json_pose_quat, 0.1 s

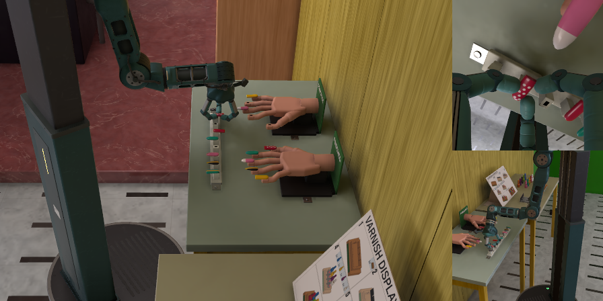R 402 -74 37, 0 8 -100, -58 -81 -7, 18, tips 0 -19 136, 15 9 135, -14 8 135. Base. Camera -514 -1333 1151, 47 62 -63, 81 -59 3
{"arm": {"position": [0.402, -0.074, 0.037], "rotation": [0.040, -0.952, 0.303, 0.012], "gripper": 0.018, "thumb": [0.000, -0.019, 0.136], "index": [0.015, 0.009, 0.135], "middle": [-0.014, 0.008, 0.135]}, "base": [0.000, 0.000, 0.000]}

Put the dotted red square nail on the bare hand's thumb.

{"arm": {"position": [0.401, -0.075, 0.046], "rotation": [0.039, -0.958, 0.284, 0.013], "gripper": 0.004, "thumb": [0.000, -0.016, 0.134], "index": [0.013, 0.007, 0.134], "middle": [-0.013, 0.007, 0.134]}}
